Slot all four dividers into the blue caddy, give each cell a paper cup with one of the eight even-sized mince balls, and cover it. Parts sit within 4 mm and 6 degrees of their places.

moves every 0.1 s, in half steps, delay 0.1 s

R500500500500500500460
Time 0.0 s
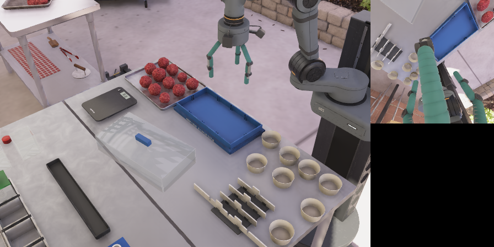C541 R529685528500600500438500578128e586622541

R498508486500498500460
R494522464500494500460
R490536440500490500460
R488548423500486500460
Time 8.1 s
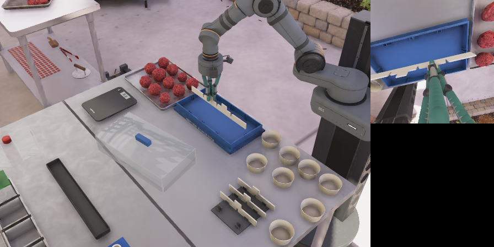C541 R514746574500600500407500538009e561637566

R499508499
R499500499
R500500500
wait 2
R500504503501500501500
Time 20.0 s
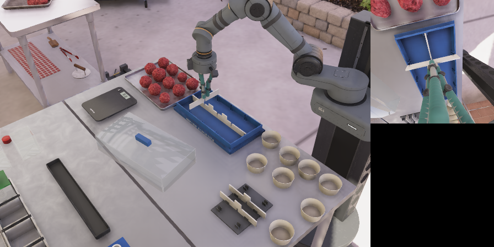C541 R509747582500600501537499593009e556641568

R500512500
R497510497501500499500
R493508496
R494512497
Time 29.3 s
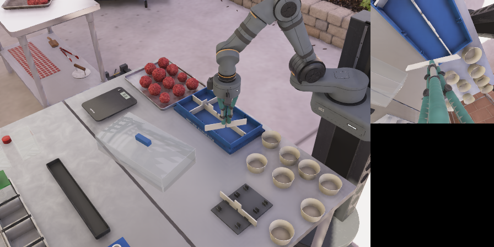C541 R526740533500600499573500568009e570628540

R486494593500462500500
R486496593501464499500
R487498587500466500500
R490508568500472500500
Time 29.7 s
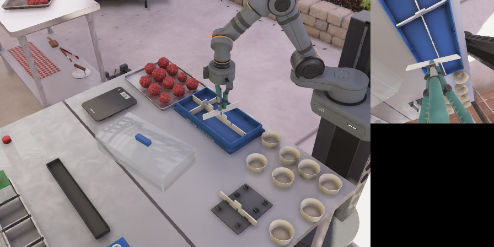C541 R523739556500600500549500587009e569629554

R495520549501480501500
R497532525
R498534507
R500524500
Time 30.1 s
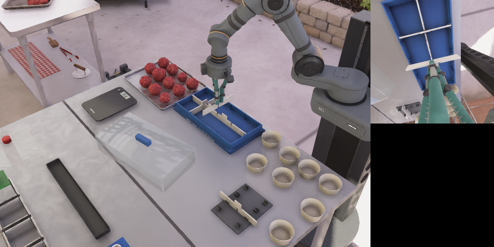C541 R522743565500600500538500593009e566631559

hold
R500502500500498500500
hold
hold
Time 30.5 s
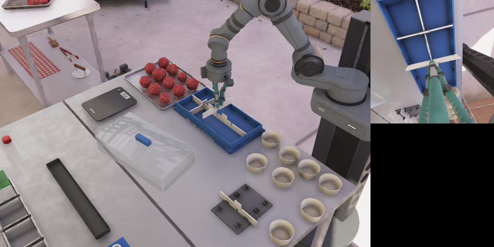C541 R522746565500600500537500593009e564632559

hold
hold
R499502499498500504500
R497504497497500506500
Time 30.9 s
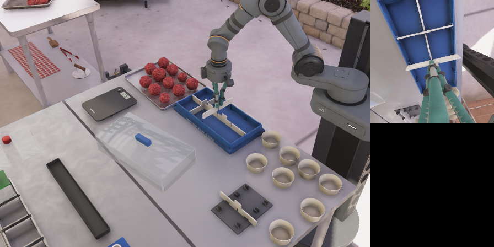C541 R522746565500600500537500593009e564632559

R499504499496500507500
R499504499496500507500
R500508500497500506500
R501512501497500503500
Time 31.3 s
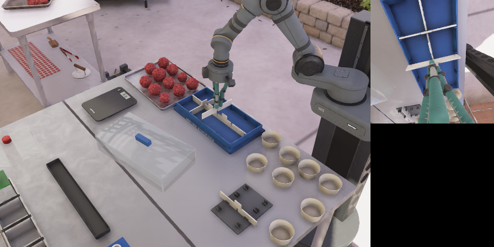C541 R521747564494600497537505593009e566632560

R504512502
R506510503
R504510502
R500514500501500499500
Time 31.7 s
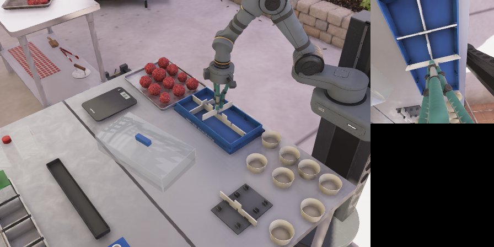C541 R522750565494600496537506593009e565632561

R499518499503500497500
R497522500504500496500
R497522500504500496500
R499522499504500496500
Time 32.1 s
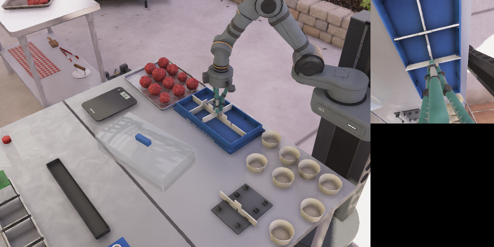C541 R521754564496600498537503593009e562634560

hold
R500504500
hold
hold
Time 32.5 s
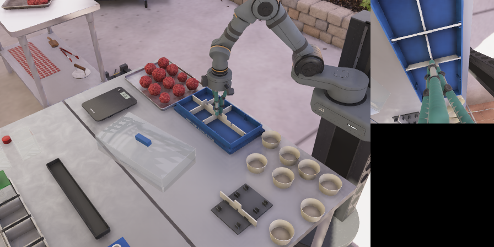C541 R521756564498600500537501593009e559636559

R500500500500500500517
hold
hold
hold
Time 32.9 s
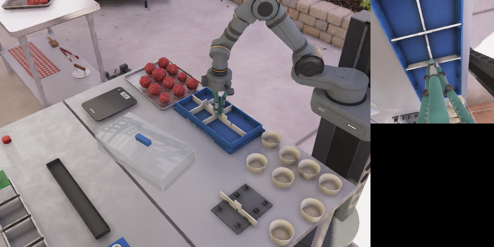C541 R521756564498600500537501593018e559636559

hold
hold
R499486499
R499462496500502500500
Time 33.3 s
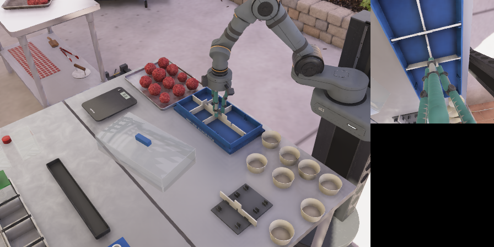C541 R521756564498600500537501593026e559636559

R502440479499508499500
R505428453499518499500
R505440429500526500500
R506468411500532500500
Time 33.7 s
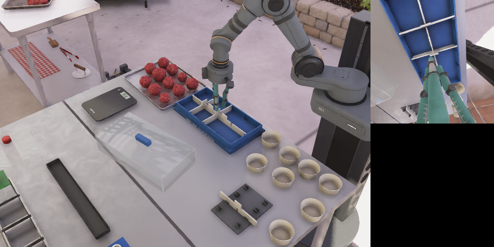C541 R522742558497600499546502589026e566631555

R507490403500536497500
R505498401500536497500
R505500401499536499500e497500448
R508500401499536499500
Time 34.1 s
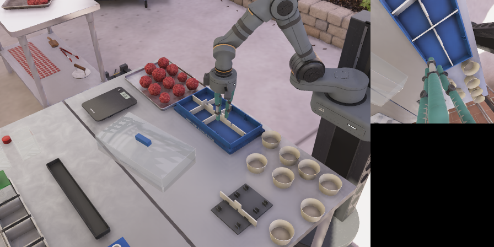C541 R523740536498600500567501574026e569628542

R508500404499536499500
R507502403497536500500
R505502401497536500500
R507500403499536499500
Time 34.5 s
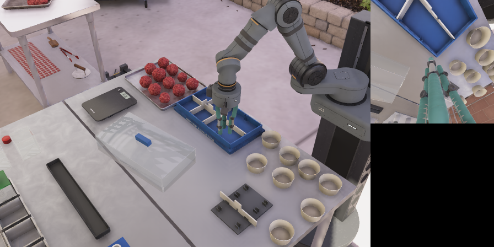C541 R524740515499600500585501553026e568628530

R508500404500536500500
R505500404500536500500
R505500404499536499500
R507500403499536499500
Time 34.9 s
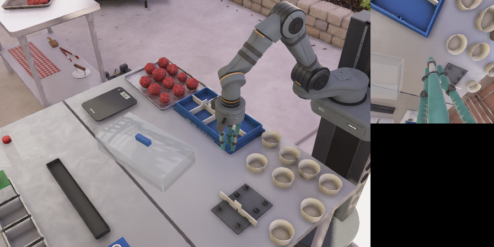C541 R525740493499600500596500527026e568630516

R508500404500536500500
R507500403499536501500
R507500403499536501500
R507502405500536500500
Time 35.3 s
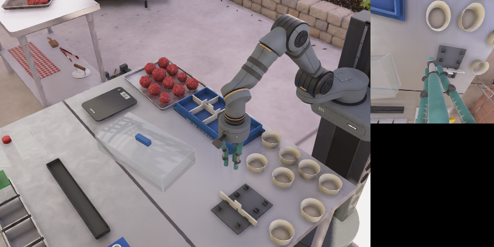C541 R527740472500600500600500500026e568634501

R505502404500534500500
R505500404500534500500
R505506418499530501500
R506520439499522501500
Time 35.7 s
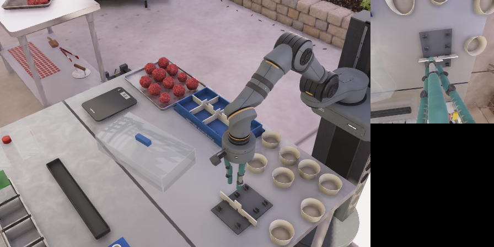C541 R528740451500600501597500474026e567640486

R502532465499514501500
R499538484
R497530497
R499514501
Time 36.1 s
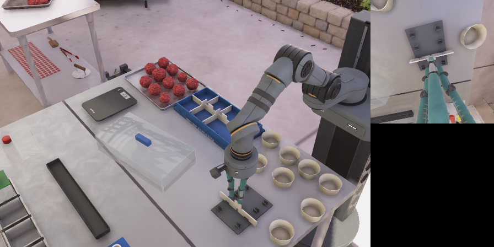C541 R528747444500600500594500465026e566645479

hold
hold
hold
R500520500
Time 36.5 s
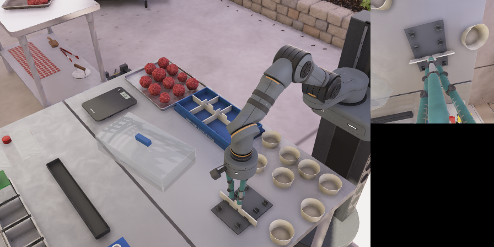C541 R528748444500600500594500466026e566645479

R500540500
R500548500500502500500
R500544500
R500526500
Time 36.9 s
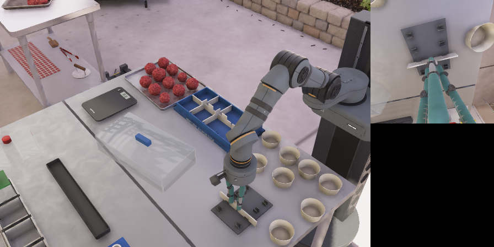C541 R528756444500600500594500465026e564648477

hold
hold
R500500500500500500481
hold
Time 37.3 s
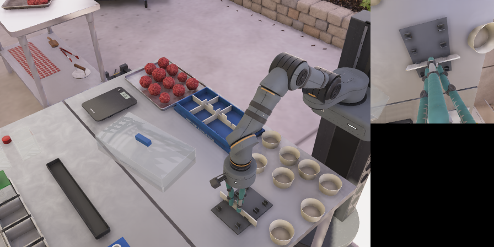C541 R528758444500600500594500465026e563650476

hold
hold
hold
hold
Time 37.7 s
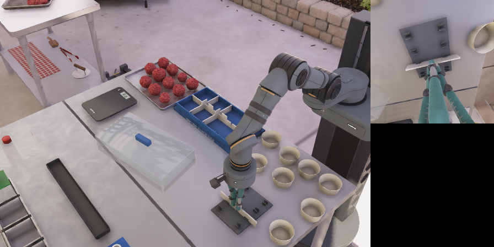C541 R528758444500600500594500465010e563650476

R500494500
R500472500500500500497
R500446500
R500436500
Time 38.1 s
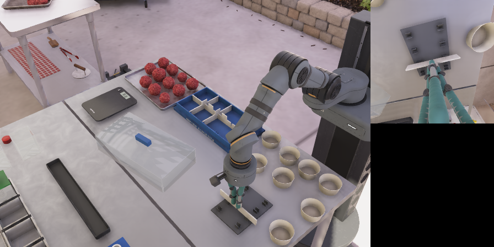C541 R528754444500600500594500465009e564649477

R500442500
R500466500
R500490500
hold
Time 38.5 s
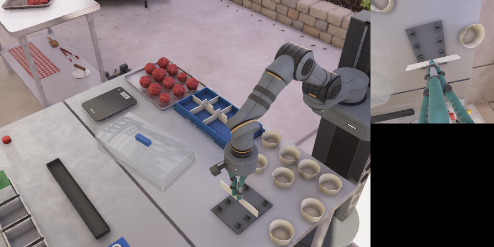C541 R528744444500600500594500465009e567644479

hold
R501498521500490500500
R502496545500480500500
R503494567499472499500e497474552
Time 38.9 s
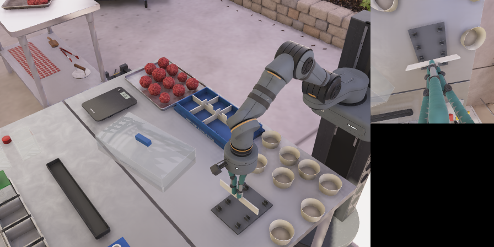C541 R528744447500600500595501470009e567643480

R504494579499466499500e498472562
R504494585500464500500
R506494585500464500500
R508494584501464499500
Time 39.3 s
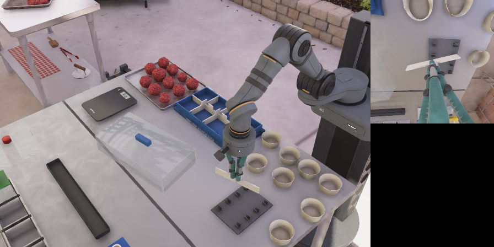C541 R529743465499600499600501495009e568637493

R505496584501464499500
R504496585501464499500
R505494584501464499500
R505494584501464499500
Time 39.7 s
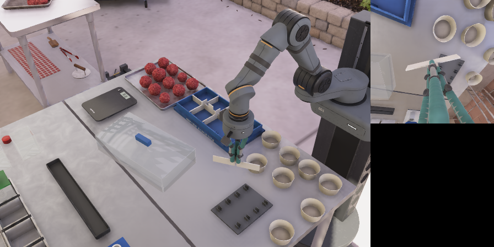C541 R531742486500600500597500526009e570630509

R505494584500464500500
R506494585500464500500
R505494584501464499500
R505494584501464499500
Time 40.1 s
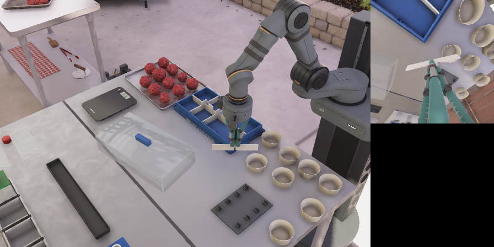C541 R532741502499600499588501548009e572628519

R505496584501464499500
R505494584500464500500
R505494584500462500500
R505494584501462499500
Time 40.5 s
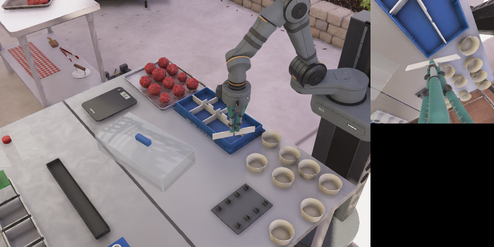C541 R533739523500600499568501573009e575625534

R505496584501464499500
R505496584500464500500
R505496581500466500500
R504508565501472499500
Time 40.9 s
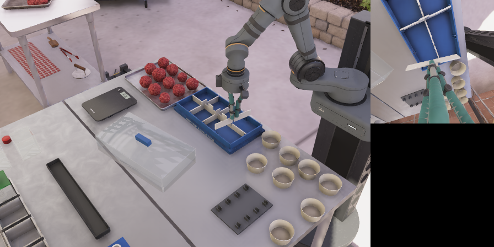C541 R535738539500600499548501588009e577625543

R500522544503480500500
R500532520503490500500
R500534506
R501524501500500500500
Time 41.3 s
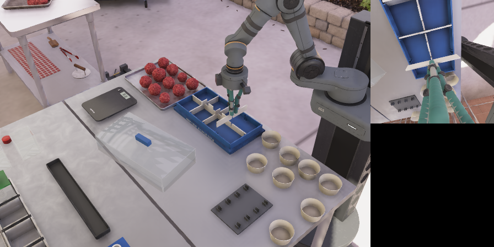C541 R535743547500600500537500593009e575626549

hold
R500502500
hold
hold
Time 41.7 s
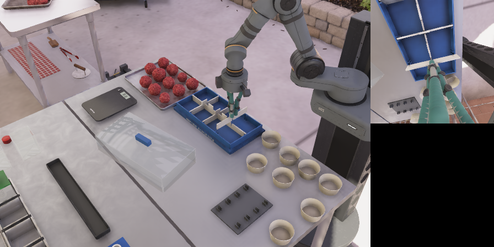C541 R535746547500600500537500593009e573627549

hold
hold
R499502499498500504500
R499504499497500506500
R499504499497500506500
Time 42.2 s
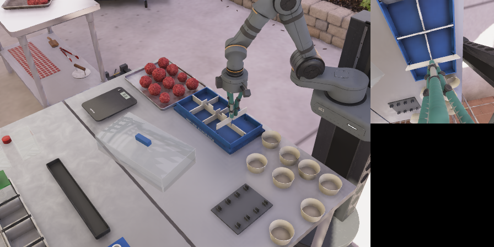C541 R535746547499600500537501593009e573627549

R497504500497500506500
R500508500497500506500
R501512501
R503512503499498501500
